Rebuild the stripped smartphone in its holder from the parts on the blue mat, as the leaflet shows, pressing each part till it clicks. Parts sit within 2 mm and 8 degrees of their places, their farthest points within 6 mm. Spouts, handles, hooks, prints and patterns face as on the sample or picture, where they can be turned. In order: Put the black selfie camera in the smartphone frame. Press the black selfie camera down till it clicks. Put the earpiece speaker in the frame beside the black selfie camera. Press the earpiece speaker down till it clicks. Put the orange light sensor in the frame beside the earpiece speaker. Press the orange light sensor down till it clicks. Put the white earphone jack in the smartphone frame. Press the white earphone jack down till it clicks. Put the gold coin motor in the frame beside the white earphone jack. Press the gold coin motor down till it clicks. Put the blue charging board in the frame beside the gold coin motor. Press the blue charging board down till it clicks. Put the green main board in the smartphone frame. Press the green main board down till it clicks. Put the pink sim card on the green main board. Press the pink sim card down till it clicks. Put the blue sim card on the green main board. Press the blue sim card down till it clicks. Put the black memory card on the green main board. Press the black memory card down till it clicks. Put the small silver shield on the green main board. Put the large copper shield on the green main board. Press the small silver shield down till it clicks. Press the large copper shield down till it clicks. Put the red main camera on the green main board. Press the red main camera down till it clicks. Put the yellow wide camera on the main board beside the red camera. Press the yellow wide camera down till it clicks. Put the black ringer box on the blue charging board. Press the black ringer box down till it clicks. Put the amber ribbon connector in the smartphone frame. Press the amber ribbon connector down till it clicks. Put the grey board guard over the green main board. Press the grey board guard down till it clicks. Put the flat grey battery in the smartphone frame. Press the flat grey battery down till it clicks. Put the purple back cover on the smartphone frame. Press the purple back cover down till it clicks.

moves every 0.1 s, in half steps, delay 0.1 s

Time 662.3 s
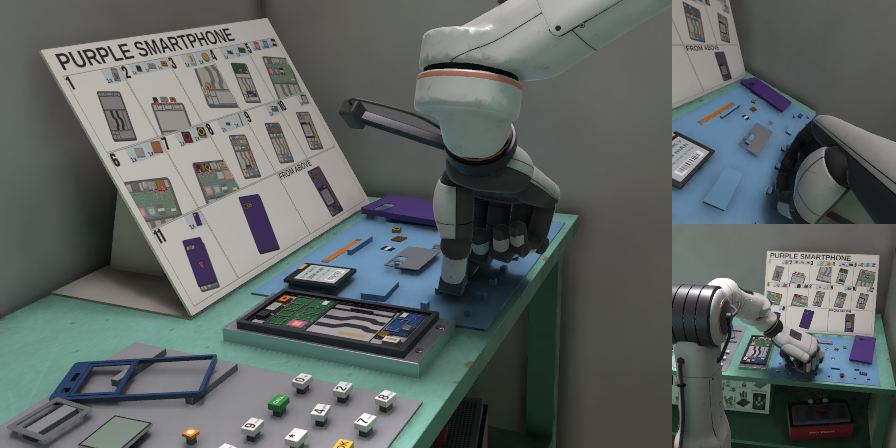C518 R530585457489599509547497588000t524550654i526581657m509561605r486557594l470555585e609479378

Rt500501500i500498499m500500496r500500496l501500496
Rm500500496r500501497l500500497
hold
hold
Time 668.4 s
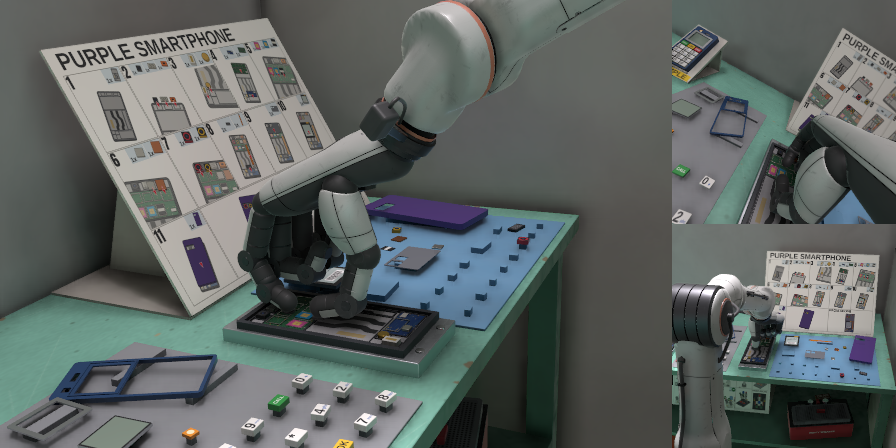C518 R488580430491599491415497552005t524548654i525586657m509561605r486557594l469555585e609479378

R511464495502500496500
R523450486504500493500
R543454476507500487500
R560472467507500485500i501499499
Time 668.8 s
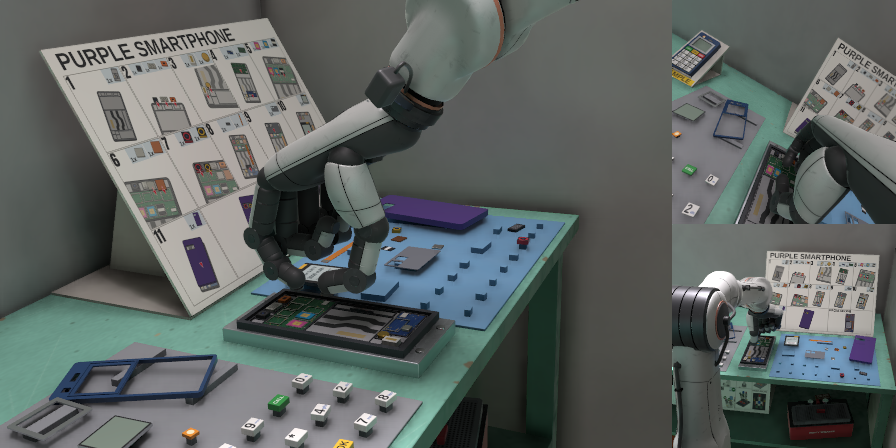C518 R492573429494600493415499552004t524548654i525586657m509561605r486557594l469555585e613478376

R559484469507500485500
R547492474505500487500i501500500
R533498482503498492500
R520498489i499500500
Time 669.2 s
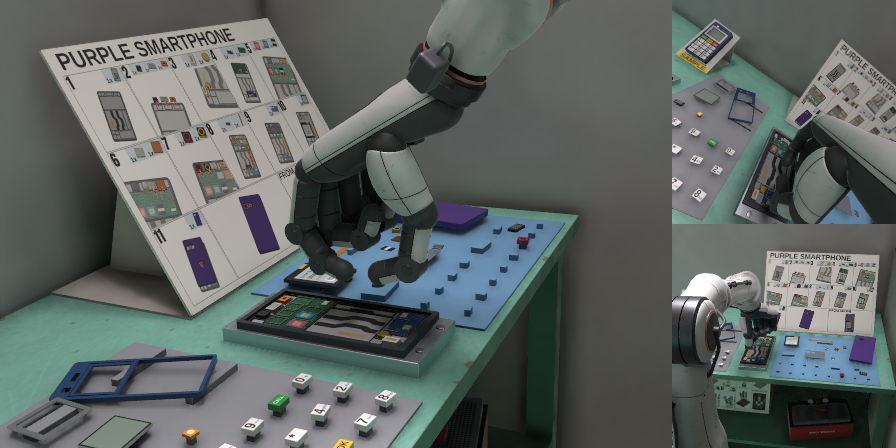C518 R504570422503600498415504552004t524548654i526586657m508561605r486557594l469555585e624477370

R511498495
hold
hold
hold
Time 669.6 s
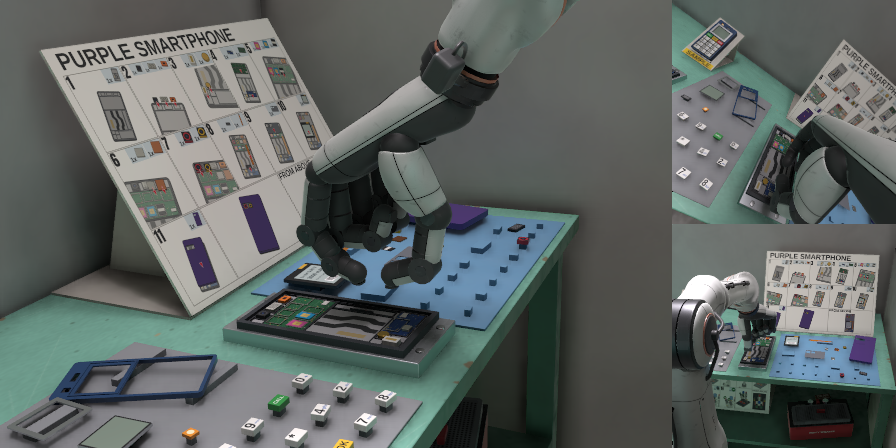C518 R505570421504600498415504552004t524548654i525586656m508561605r486557594l469555585e625477370

hold
Rt500494500i499505500
Rt499489501i498511500
Rt499484503i498515501
Rt496483511i497517511
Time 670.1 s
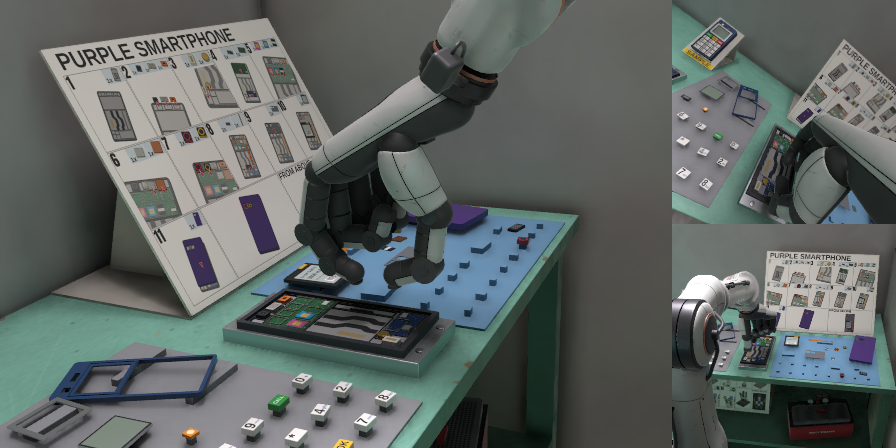C518 R505570422504600498415505552012t524543655i525591656m508561605r486557594l469555585e625477370

Rt497485517i498517521
Rt499484518i499515518
Rt503484511i500516509
Rt501484504i500516502
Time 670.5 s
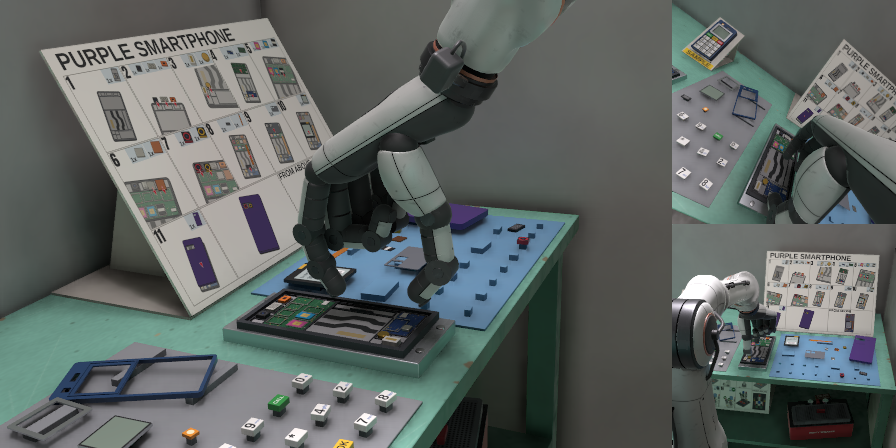C518 R505570422504600498415505552045t521522672i521614676m508561605r486557594l469555585e625477370

Rt501482501i500518500
Rt499482500i500517500
R501502499t499481499i500516499
R500504494t499485498i500513498
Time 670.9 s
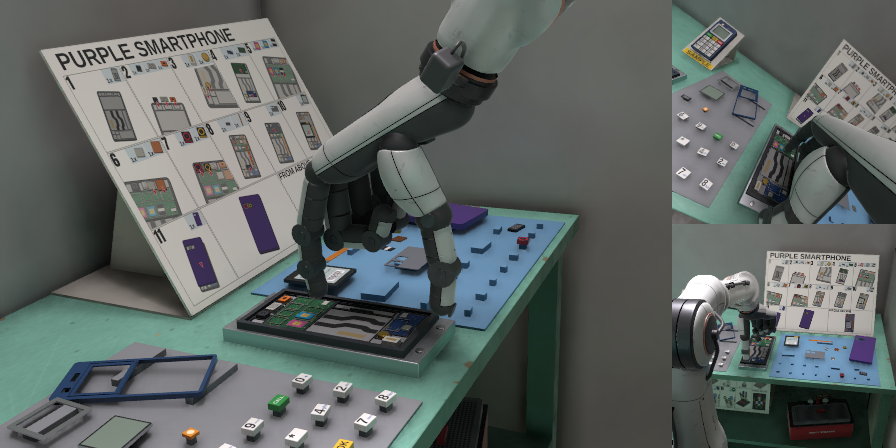C518 R505570422504600498415505552078t523500677i521636678m508561605r486557594l469555585e625477370

R499510490
R499516490
R500518492
R502516496t500499500
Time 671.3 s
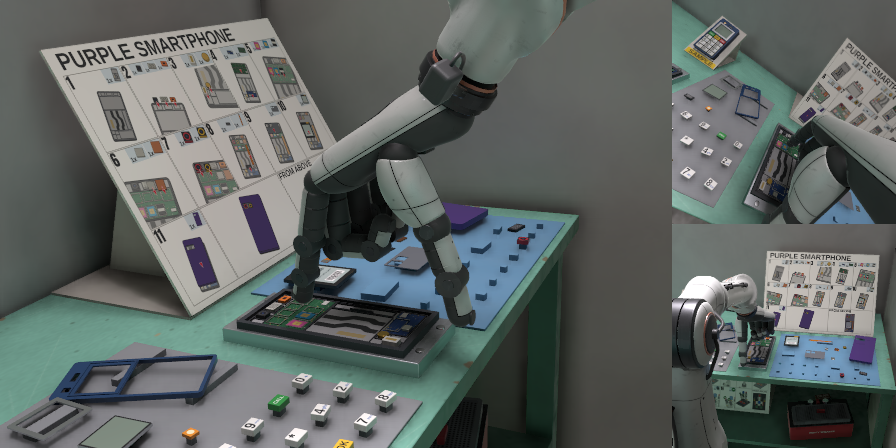C518 R505572420504600498415505552098t521485675i521648676m508561605r486557594l469555585e624477370

R503512500
R501510501499500499500
R500512500499500496500
R501518499497500494500
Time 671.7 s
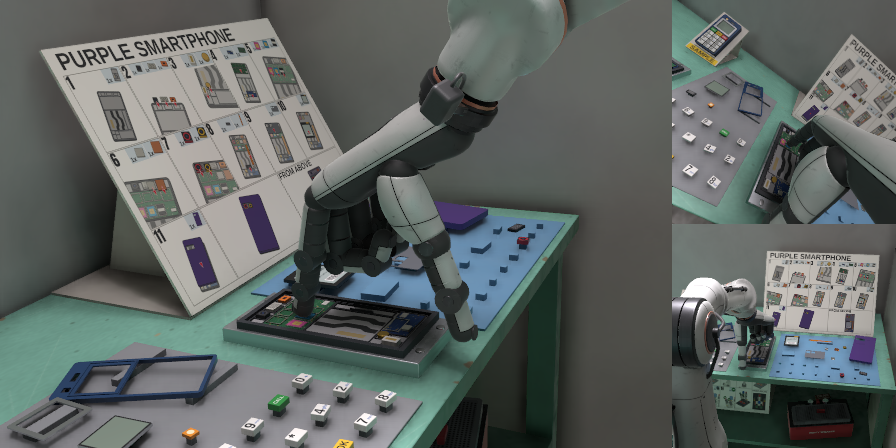C518 R505575419505600498415505552100t521484675i521649676m508561605r486557594l469555585e623477370

R504524499496500493500
R506532497495500491500
R506536497495502489500i502499501
hold
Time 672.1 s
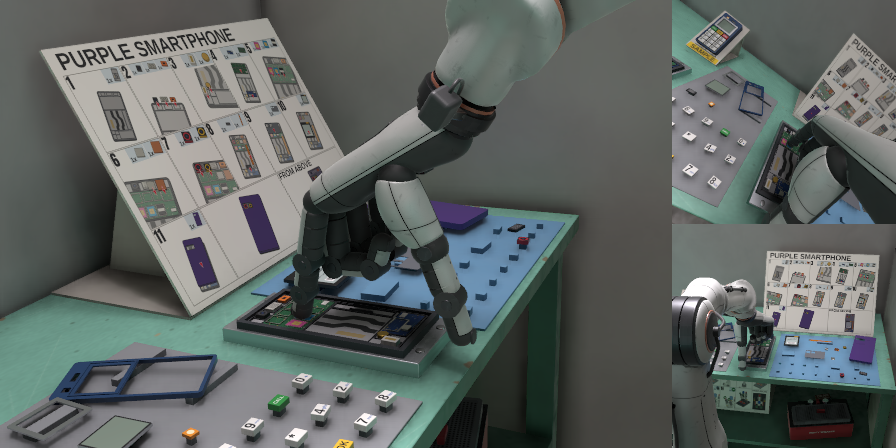C518 R505576419504600498415504552100t521484675i520649676m508561605r486557594l469555585e623477370

R506534500i503498501
R506532500492500486500
hold
Ri503497501
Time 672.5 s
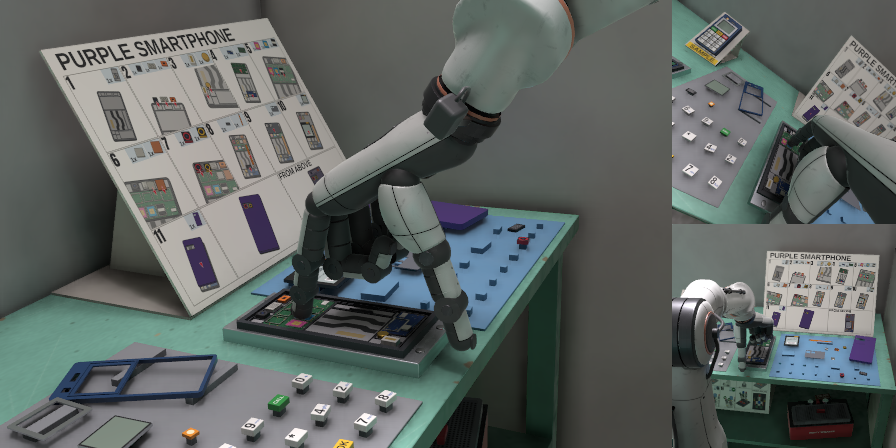C518 R505576419503600500415503552100t521484675i520650675m508561605r486557594l469555585e624477370

hold
Ri504496502
hold
R504524499
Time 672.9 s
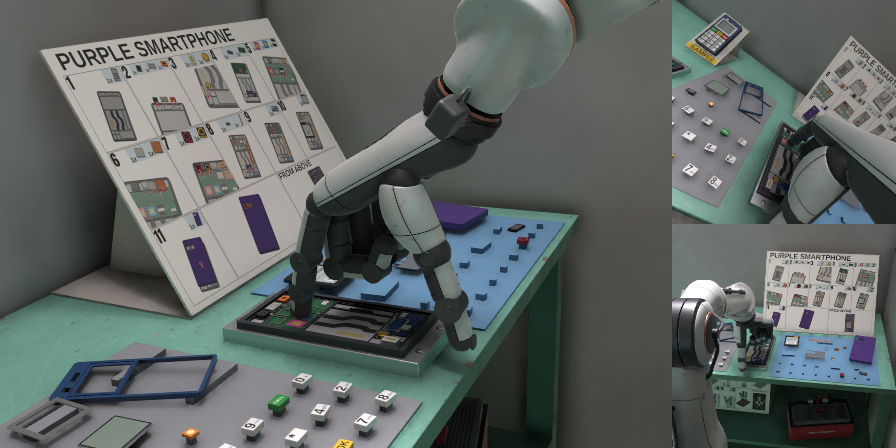C518 R505576419502600500415502552100t521484675i520650676m508561605r486557594l469555585e624477370

R504514499i504496502
R503500500t500511502i501493503
R501486504t500517502i500488503
R503482514493502490500t500516501i499488502
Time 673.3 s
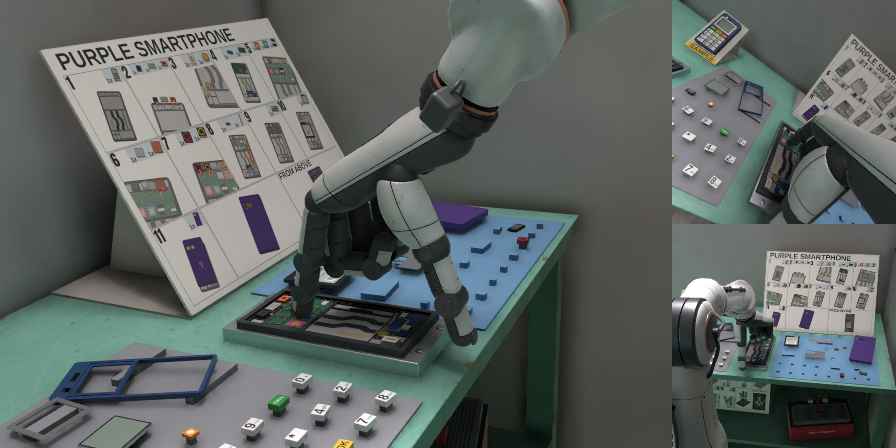C518 R505575419506600498415506552094t522490676i522648676m508561605r486557594l469555585e623477370

R505484528496506493500t500511500i499489501
R506486538500514497500t500510500i500489500
R506492541501522499500t500513500i500489500
R508496540503526500500t500513500i500490500
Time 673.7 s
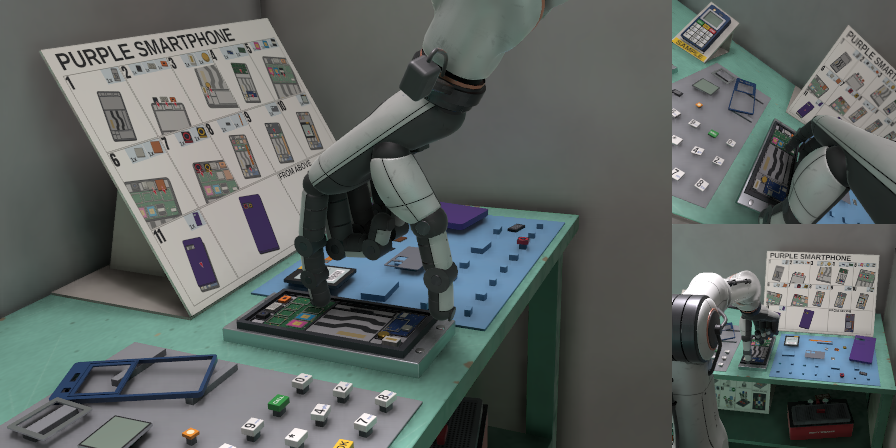C518 R506572426509600496420510559068t522507677i521631678m508561605r486557594l469555585e620477372

R506498538504530499500t500510500i500490500
R505496537506532500500t500508497i500490500
R505498537506534500500t500508491i500489498
R508498537506534500500t500509485i500489491
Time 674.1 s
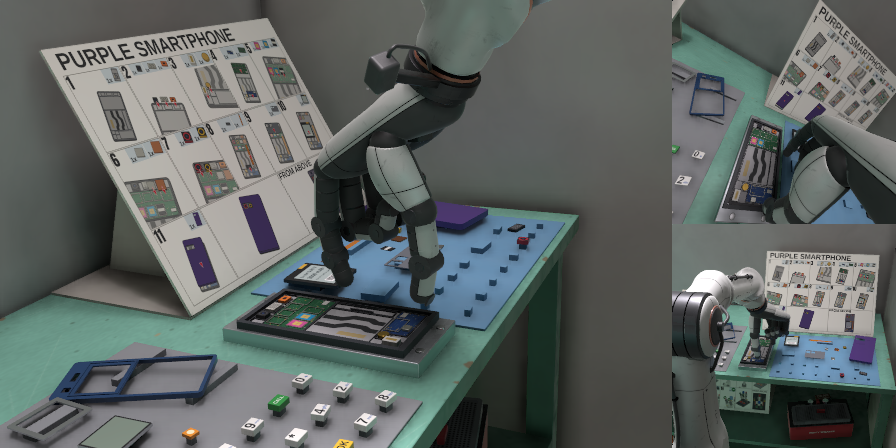C518 R507571433508600495433509574050t522519676i522619678m508561605r486557594l469555585e618477373

R506498536507532502500t500506487i501488483
R506498536507532502500t500503492i502489481
R506500536504534502500t502507491i502490487
R505500537504534502500t502512494i501490495
